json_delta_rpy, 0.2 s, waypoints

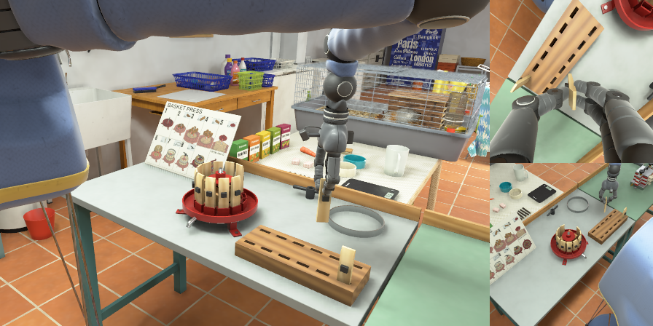R 715 -307 1022, 2 4 -100, 59 80 4, 4, tips 0 -13 176, 15 13 178, -15 13 177. Base. Camera -22 -906 1415, 58 74 -34, 80 -60 4

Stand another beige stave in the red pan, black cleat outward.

{"arm": {"position": {"x": -2.3, "y": 59.8, "z": 12.0}, "rotation": {"roll": 0.2, "pitch": 0.3, "yaw": 18.0}, "grip": 0.00, "thumb": {"thumb_x": 0.0, "thumb_y": 26.5, "thumb_z": -14.2}, "index": {"index_x": 0.0, "index_y": -20.6, "index_z": -9.3}, "middle": {"middle_x": 0.0, "middle_y": -19.6, "middle_z": -8.6}}}
